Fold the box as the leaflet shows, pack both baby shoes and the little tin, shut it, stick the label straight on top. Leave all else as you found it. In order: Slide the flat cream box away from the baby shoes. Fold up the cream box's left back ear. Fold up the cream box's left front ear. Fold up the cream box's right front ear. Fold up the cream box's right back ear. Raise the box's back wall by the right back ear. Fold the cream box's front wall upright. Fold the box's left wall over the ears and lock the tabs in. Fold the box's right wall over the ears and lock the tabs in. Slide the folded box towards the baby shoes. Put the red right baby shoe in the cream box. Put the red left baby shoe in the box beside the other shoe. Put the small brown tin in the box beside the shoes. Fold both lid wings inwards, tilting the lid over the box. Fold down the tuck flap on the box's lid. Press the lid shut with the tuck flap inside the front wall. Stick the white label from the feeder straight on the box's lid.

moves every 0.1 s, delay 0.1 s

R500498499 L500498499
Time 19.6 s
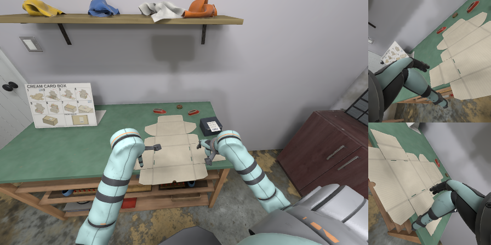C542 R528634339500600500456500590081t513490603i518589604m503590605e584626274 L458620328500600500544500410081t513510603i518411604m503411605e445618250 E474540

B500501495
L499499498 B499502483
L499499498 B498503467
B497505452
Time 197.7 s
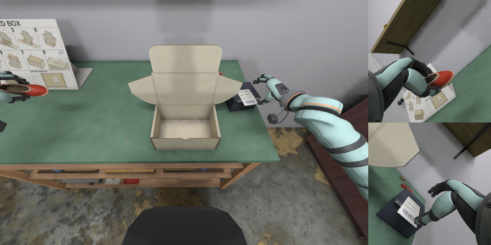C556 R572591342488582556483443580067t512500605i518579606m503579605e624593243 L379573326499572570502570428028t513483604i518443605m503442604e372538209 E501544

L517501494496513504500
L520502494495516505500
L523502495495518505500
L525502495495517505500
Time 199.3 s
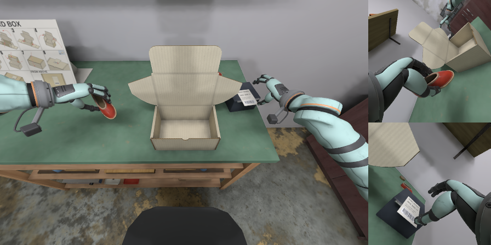C556 R572591342489582556484443580067t512500605i518579606m503579605e624593243 L442581318525592530421538451028t513483604i518443605m503442604e373527237 E501544

L554501494496513504500
L554501495496513503500t502490498i499505499m500504499
L553501495497512503500
L553501495497511503500
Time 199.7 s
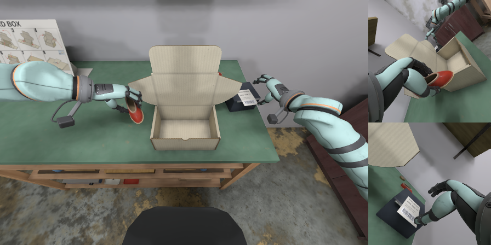C556 R572591342489582556484443580067t512500605i518579606m503579605e624593243 L466582316524595519410529467028t513483604i518443605m503442604e383519258 E501544

L553500496497511503500
L553500496497511502500
L553501496497510502500
L553501496497510502500
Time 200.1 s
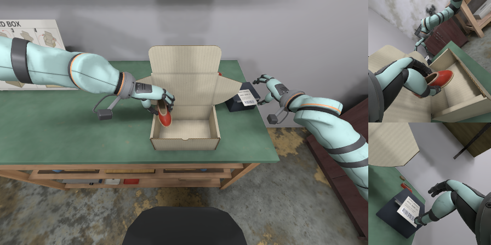C556 R572591342489582556484443580067t512500605i518579606m503579605e623593243 L489583314521597510404523482028t514482604i518442605m503442604e400513276 E501544

L551500496498510502500t499490498
L546500497498509502500
L535499497498507501500
L522499498499504500500
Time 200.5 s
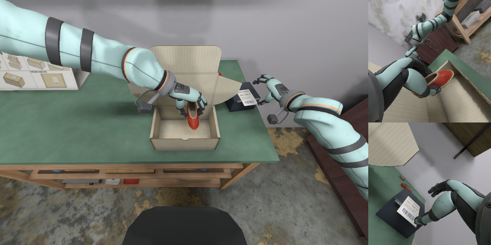C556 R572591341488582556484443580067t512500605i518579606m503579605e623593242 L512585312518598502402518496028t514482604i518442605m503442604e420513288 E501544

L510499499500502500500
hold
hold
hold
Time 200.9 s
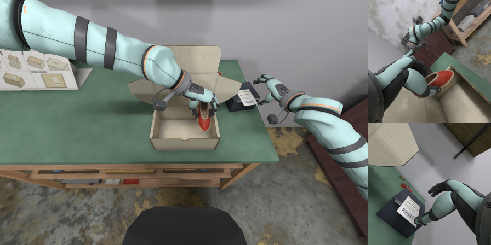C556 R572591341488582556484443580067t512500605i518579606m503579605e623593242 L518585312517599500401517500028t514482604i518442605m503442604e426514291 E501544

hold
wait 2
L498498500
hold
L498499499
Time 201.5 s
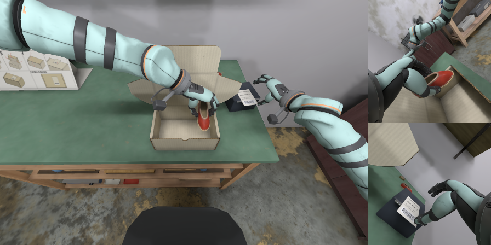C556 R572591341488582556484443580067t512500605i518579606m503579605e623593242 L518585312517599500401517500028t514482604i518442605m503442604e426514291 E501544

hold
hold
L501505503t498490498
L502514507
L503525510
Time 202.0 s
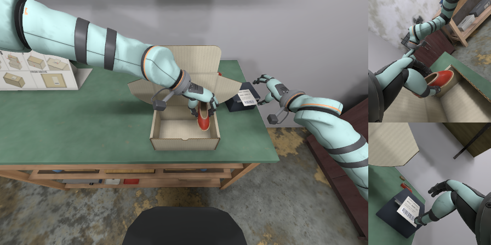C556 R572591341488582556484443580067t512500605i518579606m503579605e623593243 L518586313517599500401517500028t513482604i518442605m503442604e426515292 E501544

L503534511
L502538507
L500537502
L499533499
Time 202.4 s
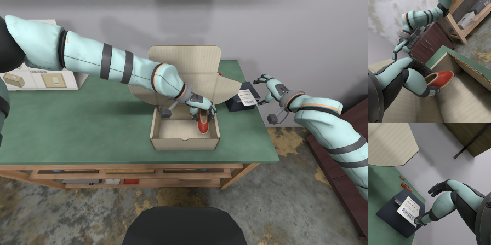C556 R572591341488582556484443580067t512500605i518579606m503579605e623593242 L520601317517599500401517500028t512482604i518443605m503441604e430526296 E501544

L499528498
L499521498
L499515499t501490498
L499511499
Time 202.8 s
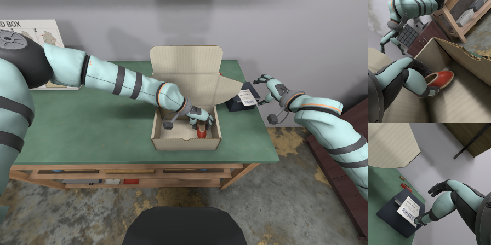C556 R572591341488582556484443580067t512500605i518579606m503579605e623593242 L520614317517599500401517500028t512482604i518443605m503441604e431535299 E501544

L499508499
L499504498
L499501498
hold
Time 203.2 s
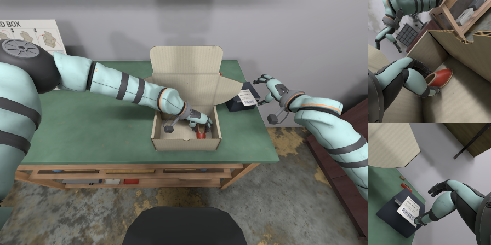C556 R572591341488582556484443580067t512500605i518579606m503579605e623593242 L520618317517599500401517500028t512482604i518442605m503441605e432538299 E501544

hold
Lt501493499i500504499m500504499
Lt500498500i500501500m500501500
Lt500501500i500499500m500499500
Lt500501500m500498500
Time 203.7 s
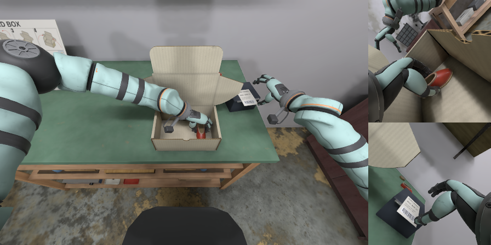C556 R572591341488582556484443580067t512500605i518579606m503579605e623593242 L520618317517599500401517500028t513483604i518442605m503441605e432539299 E501544

Lt500501500i500498500m500498500
Lt500502500i500497500m500497500
Lt500505500i500492500m500494500
Lt500505500m500494500
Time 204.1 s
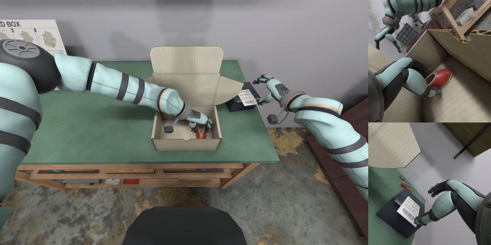C556 R572591341488582556484443580067t512500605i518579606m503579605e623593242 L520618317517599500401517500034t512485604i518439605m503438605e432539299 E501544

Lt500503500m500495500
Lm501496500
Lm501498500
hold
Lm500501500
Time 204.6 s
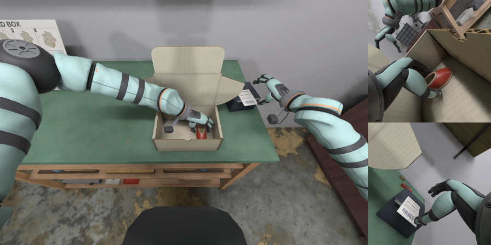C556 R572591341488582556484443580067t512500605i518579606m503579605e623593242 L520618317517599500401517500044t512489604i518433605m504432605e432539299 E501544

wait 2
R506496496501501500500 L499490499e497501500
R515493493501502500500 L499481499e494493498
R526490490502503500500 L499473499e496485497
R536487487503505500500 L500466499
